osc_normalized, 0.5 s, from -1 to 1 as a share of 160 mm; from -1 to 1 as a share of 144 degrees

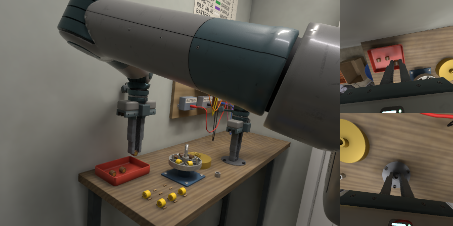R 466 -374 16, 0 0 -100, -3 -100 0, 24. L 662 20 80, -1 0 -100, -5 -100 0, 18. Base. Camera 125 545 349, 60 -78 -18, -78 -62 9

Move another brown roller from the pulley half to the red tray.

[0.000, 0.000, 0.000, 0.000, 0.000, 0.000, 1.00, 0.005, 0.002, -0.185, -0.001, -0.001, 0.002, 0.79, 0.000, 0.000, 0.000]
